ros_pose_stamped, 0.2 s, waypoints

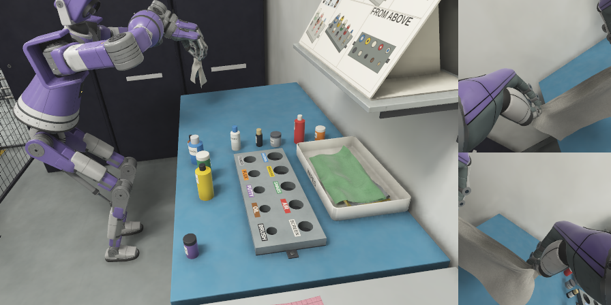R 558 -75 242, 24 0 -97, 97 0 24, 0, tips 9 49 121, 21 47 125, 4 63 124, -13 51 122. L 557 104 241, 24 0 -97, -97 -1 -24, 0, tips 18 -47 121, 23 -59 126, 4 -53 123, -12 -52 122. Base. Camera 562 -1422 597, 5 85 -52, 99 -11 -8
right_pose: {position: {x: 0.5580, y: -0.0746, z: 0.2419}, orientation: {x: 0.702, y: 0.702, z: 0.086, w: 0.084}}
right_gripper: {position: 0.0000}
right_thumb: {thumb_x: 0.0089, thumb_y: 0.0490, thumb_z: 0.1207}
right_index: {index_x: 0.0210, index_y: 0.0473, index_z: 0.1246}
right_middle: {middle_x: 0.0043, middle_y: 0.0627, middle_z: 0.1239}
right_ring: {ring_x: -0.0128, ring_y: 0.0508, ring_z: 0.1219}
left_pose: {position: {x: 0.5569, y: 0.1044, z: 0.2408}, orientation: {x: -0.706, y: 0.698, z: -0.087, w: 0.087}}
left_gripper: {position: 0.0000}
left_thumb: {thumb_x: 0.0185, thumb_y: -0.0468, thumb_z: 0.1212}
left_index: {index_x: 0.0230, index_y: -0.0595, index_z: 0.1258}
left_middle: {middle_x: 0.0044, middle_y: -0.0534, middle_z: 0.1235}
left_ring: {ring_x: -0.0124, ring_y: -0.0524, ring_z: 0.1217}
base: {forward: 0.0000, left: 0.0000, turn_left: 0.000}

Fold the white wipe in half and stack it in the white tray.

right_pose: {position: {x: 0.5459, y: -0.0751, z: 0.2571}, orientation: {x: 0.699, y: 0.700, z: 0.102, w: 0.102}}
right_thumb: {thumb_x: 0.0177, thumb_y: 0.0674, thumb_z: 0.1116}
right_index: {index_x: 0.0190, index_y: 0.0303, index_z: 0.1162}
right_middle: {middle_x: 0.0039, middle_y: 0.0595, middle_z: 0.1227}
right_ring: {ring_x: -0.0128, ring_y: 0.0516, ring_z: 0.1219}
left_pose: {position: {x: 0.5452, y: 0.1042, z: 0.2558}, orientation: {x: -0.703, y: 0.695, z: -0.105, w: 0.104}}
left_thumb: {thumb_x: 0.0184, thumb_y: -0.0642, thumb_z: 0.1125}
left_index: {index_x: 0.0204, index_y: -0.0416, index_z: 0.1186}
left_middle: {middle_x: 0.0040, middle_y: -0.0493, middle_z: 0.1215}
left_ring: {ring_x: -0.0125, ring_y: -0.0532, ring_z: 0.1217}
base: {forward: -0.0001, left: -0.0004, turn_left: 0.000}
